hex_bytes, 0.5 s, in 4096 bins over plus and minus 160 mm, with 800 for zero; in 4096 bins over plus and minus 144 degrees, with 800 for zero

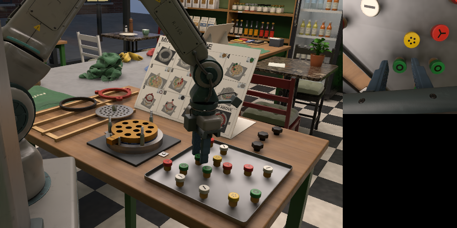R 89 405 755, 0 100 0, 35 0 -94, 38. Base. Camera 437, 1 36 93, 100 -3 0

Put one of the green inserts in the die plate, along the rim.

7F4800812800800800FE7800800800
